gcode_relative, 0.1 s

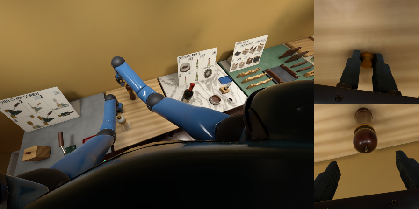R 677 73 266, 26 1 -96, -3 100 0, 94. L 561 213 15, 0 0 -100, 18 98 0, 24. Base. Camera 92 -16 897, 45 -12 -88, -26 -97 0

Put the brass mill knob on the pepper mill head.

T1 G91 G1 X-4.0 Y-2.2 Z-4.7 A0.0 B-2.4 C1.4 S94.0
T2 G91 G1 X0.0 Y0.0 Z0.0 A0.0 B0.0 C0.0 S0.0
